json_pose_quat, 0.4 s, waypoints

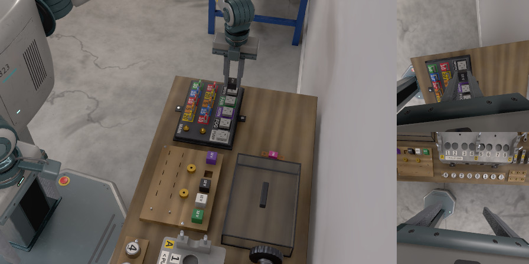R 381 -364 316, 0 0 -100, 0 -100 0, 128. L 571 362 66, 0 -1 -100, 99 11 0, 27. Camera 798 -664 1085, -20 60 -77, 95 32 0
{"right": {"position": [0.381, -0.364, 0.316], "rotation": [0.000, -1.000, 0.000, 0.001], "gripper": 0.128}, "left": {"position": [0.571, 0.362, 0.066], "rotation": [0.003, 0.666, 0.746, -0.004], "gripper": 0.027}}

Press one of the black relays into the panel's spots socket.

{"right": {"position": [0.382, -0.364, 0.316], "rotation": [0.000, -1.000, 0.000, 0.000]}, "left": {"position": [0.570, 0.384, 0.049], "rotation": [0.001, 0.666, 0.746, -0.003], "gripper": 0.000}}
